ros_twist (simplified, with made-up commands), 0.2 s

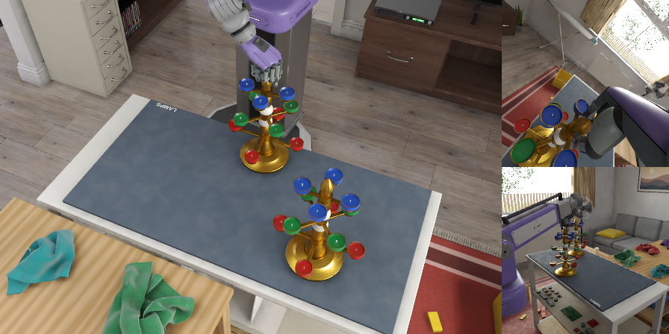R 511 374 311, 0 0 -100, -11 99 0, 16, tips 15 23 122, 15 72 123, 6 36 87, -9 31 78, -18 33 70. Base. Camera 1416 889 1163, -55 -35 -76, -53 85 0

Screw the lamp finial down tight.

twist: {linear: {x: 0.002, y: -0.002, z: 0.000}, angular: {x: 0.00, y: 0.00, z: -0.04}}
gripper: {position: 0.010}
thumb: {thumb_x: -0.001, thumb_y: 0.019, thumb_z: 0.000}
index: {index_x: 0.000, index_y: -0.015, index_z: 0.000}
middle: {middle_x: 0.000, middle_y: 0.000, middle_z: 0.000}
ring: {ring_x: 0.000, ring_y: 0.000, ring_z: 0.000}
little: {little_x: 0.000, little_y: 0.000, little_z: 0.000}
cmd_vel: {linear: {x: 0.000, y: 0.000}, angular: {z: 0.00}}
